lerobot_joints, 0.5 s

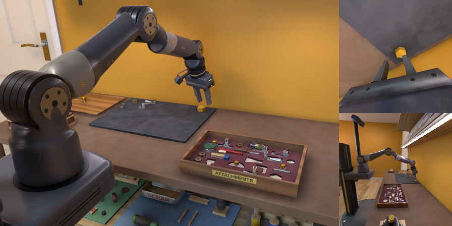R joints 6 78 30 -5 56 17, 776 -93 60, 26 -10 -96, 36 93 0, 40. Torso joints 528. Base. Camera -373 -537 515, 82 43 -38, 45 -89 -6
{"j1.pos": 6.3, "j2.pos": 78.0, "j3.pos": 30.1, "j4.pos": -4.7, "j5.pos": 56.1, "j6.pos": 16.7, "grip.pos": 37, "t1.pos": 528.5, "forward.pos": 0.0, "left.pos": 0.0, "turn_left.pos": 0.0}

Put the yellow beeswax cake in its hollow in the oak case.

{"j1.pos": 4.5, "j2.pos": 80.0, "j3.pos": 26.5, "j4.pos": -5.9, "j5.pos": 57.0, "j6.pos": 19.5, "grip.pos": 37, "t1.pos": 528.5, "forward.pos": 0.0, "left.pos": 0.0, "turn_left.pos": 0.0}
